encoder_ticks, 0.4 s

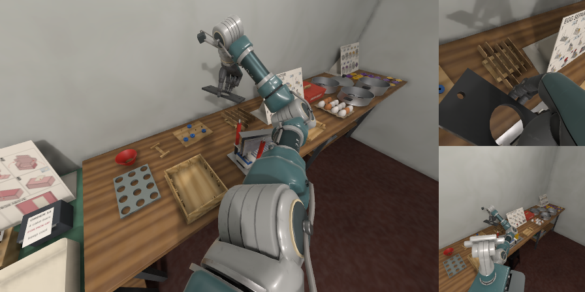R joints 142 100 -104 91 -125 114 -109, 326 -641 342, 13 21 -97, -4 -97 -22, 75, tips 14 4 125, 24 94 126, 6 94 126, -10 43 56, -22 42 51. Torso joints 742. Base. Head -65 45. Camera 85 -81 626, 30 -64 -71, -91 -42 0
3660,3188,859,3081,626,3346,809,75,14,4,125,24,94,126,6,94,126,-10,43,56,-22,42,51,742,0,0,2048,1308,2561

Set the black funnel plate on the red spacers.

3392,3255,1109,3162,648,3374,855,61,14,19,124,23,87,127,6,85,125,-10,43,56,-22,42,51,743,0,0,2048,1308,2561
